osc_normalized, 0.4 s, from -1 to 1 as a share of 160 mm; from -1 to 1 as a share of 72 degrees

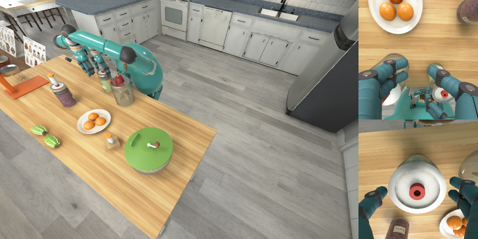R 295 -44 176, 1 0 -100, -1 100 0, 100, tips 0 -60 146, 12 58 147, -12 58 147. L 440 57 285, 1 0 -100, 0 -100 0, 32, tips 0 25 145, 12 -24 147, -12 -24 146. Base. Camera 821 987 854, -55 -33 -77, -56 83 5

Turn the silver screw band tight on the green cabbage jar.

[-0.007, 0.000, -0.004, -0.001, 0.000, 0.606, -0.61, 0.000, 0.000, 0.000, 0.000, 0.000, 0.000, 0.000, 0.000, 0.000, 0.000, 0.000, 0.000, 0.000, 0.000, 0.000, 0.50, 0.000, 0.000, 0.000, 0.000, 0.000, 0.000, 0.000, 0.000, 0.000, 0.000, 0.000, 0.000]
